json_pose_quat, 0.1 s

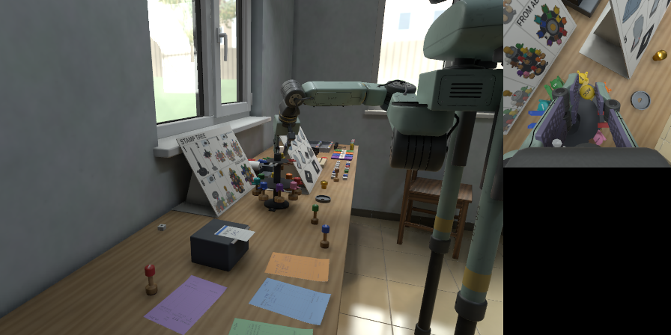R 630 -297 202, 24 -44 -86, -88 -47 0, 23. Base. Camera 364 825 436, 31 -92 -25, -95 -32 0
{"arm": {"position": [0.630, -0.297, 0.202], "rotation": [0.133, 0.829, -0.495, 0.223], "gripper": 0.023}, "base": [0.000, 0.000, 0.000]}

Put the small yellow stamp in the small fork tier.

{"arm": {"gripper": 0.030}}
